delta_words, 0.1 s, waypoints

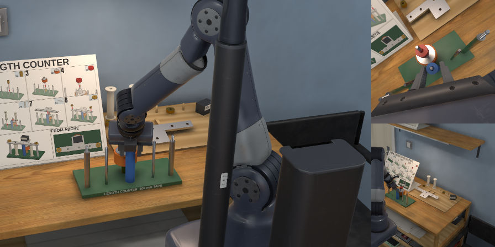R -96 836 1431, -3 86 51, 100 0 5, 36. Base. Camera 1805, 3 46 89, 100 -6 0

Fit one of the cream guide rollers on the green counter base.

R up 14 tipright 1 B500500500
